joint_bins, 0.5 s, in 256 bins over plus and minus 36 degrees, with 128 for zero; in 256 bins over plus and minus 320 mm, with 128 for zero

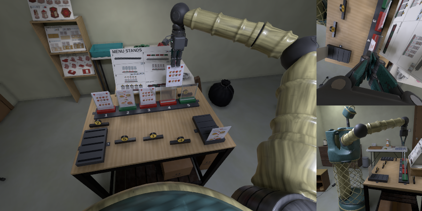R joints 113 54 79 94 104 97 -42, 766 -350 323, -1 0 -100, 99 -16 -1, 1. Torso joints 686. Base. Head -19 44. Camera 128 -28 673, 68 -23 -69, -32 -95 0

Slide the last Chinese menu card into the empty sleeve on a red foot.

124 115 126 112 128 124 124 0 128 128 128 128 128 128
